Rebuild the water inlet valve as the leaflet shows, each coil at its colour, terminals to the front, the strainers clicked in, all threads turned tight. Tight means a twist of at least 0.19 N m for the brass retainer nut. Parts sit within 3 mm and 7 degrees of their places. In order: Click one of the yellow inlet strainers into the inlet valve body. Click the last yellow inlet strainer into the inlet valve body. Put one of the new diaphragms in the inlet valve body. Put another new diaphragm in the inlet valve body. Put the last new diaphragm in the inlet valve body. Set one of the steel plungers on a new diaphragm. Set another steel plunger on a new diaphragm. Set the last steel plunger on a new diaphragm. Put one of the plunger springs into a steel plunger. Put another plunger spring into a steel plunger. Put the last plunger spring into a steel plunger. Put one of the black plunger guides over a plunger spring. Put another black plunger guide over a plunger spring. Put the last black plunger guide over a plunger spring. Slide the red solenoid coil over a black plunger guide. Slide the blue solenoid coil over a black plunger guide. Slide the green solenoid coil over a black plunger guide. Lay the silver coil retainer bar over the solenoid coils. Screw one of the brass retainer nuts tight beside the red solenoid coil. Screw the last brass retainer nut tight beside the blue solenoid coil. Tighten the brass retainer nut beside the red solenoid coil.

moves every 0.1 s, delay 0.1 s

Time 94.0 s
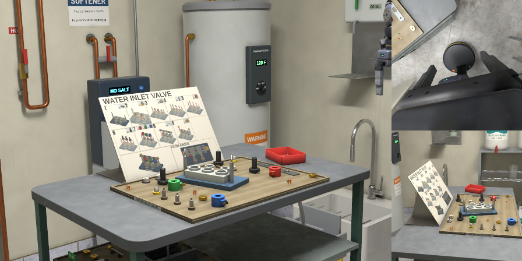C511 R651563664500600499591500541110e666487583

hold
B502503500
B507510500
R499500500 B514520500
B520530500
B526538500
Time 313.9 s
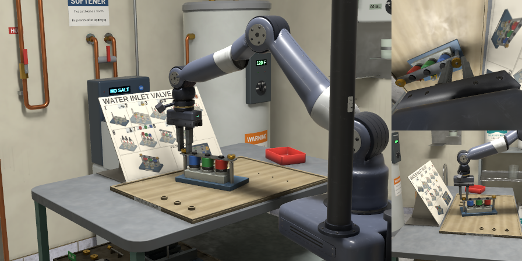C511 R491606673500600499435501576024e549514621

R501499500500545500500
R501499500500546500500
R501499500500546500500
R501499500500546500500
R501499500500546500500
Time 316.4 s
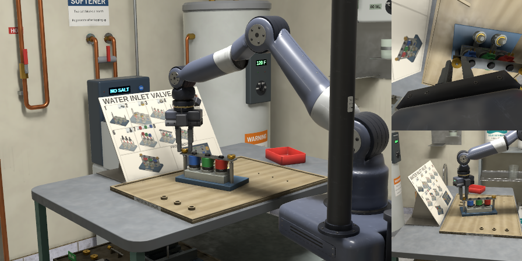C511 R491606673501600499597499478023e549514622

hold
hold
hold
hold
R501499500500505500500
R501499500500511500500
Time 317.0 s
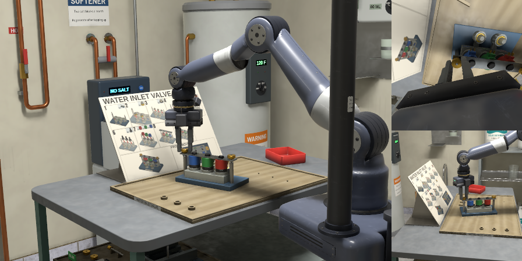C511 R491606673501600499597499477023e548514622

R501499500500514500500
R501499499500514501500
R501499499500515501500
R501499499500514500500
R501499500500509500500
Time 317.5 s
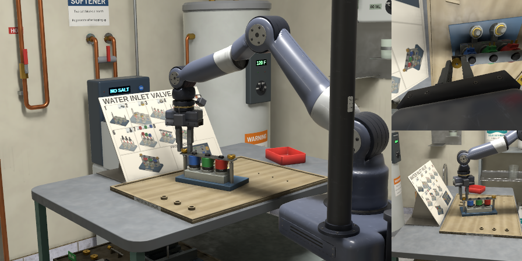C511 R491606673501600499589499454024e549514622

R501499500
hold
hold
R501499500500501500510
R501499500500501500508
hold
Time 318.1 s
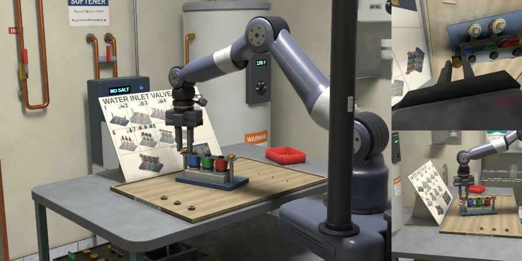C511 R491606673501600499587499452033e548515622

hold
R503492498500498500500
R505480497500495500500
R511475493500487500500
R519479488500475501500
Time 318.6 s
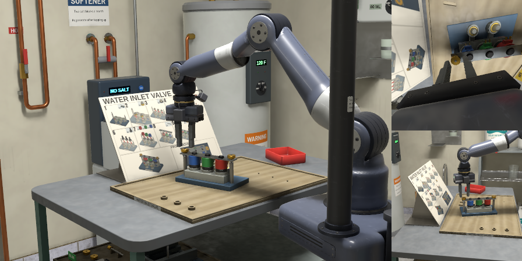C511 R492600672501600499592499460032e551511619

R524486484500467501500
R525492483500465500500
R525496482500464500500
R526497483500464500500
R526498483500464500500
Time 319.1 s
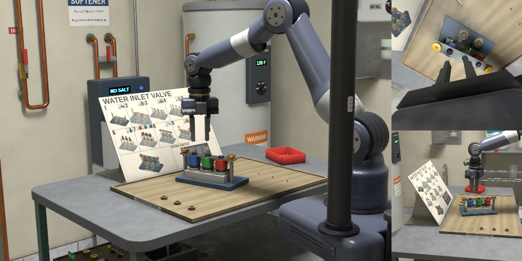C511 R506596663500600499597500525032e562500611

R525500483500464500500
R525501483500464500500
R525502483500465500500
R525504483500465500500
R525506484500465500500
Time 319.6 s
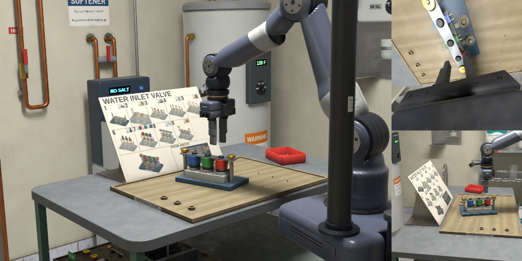C511 R519597653500600499559501580032e571493604

R522509486500469500500
R517512489500475500500
R511511492500484499500
hold
R502501499500499500500
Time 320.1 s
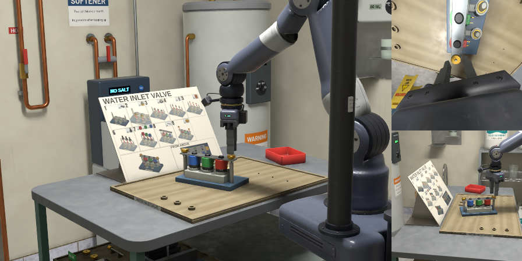C511 R526602648500600499525501597032e574492601

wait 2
R500499500
hold
R500499500
R500500501
R500500500
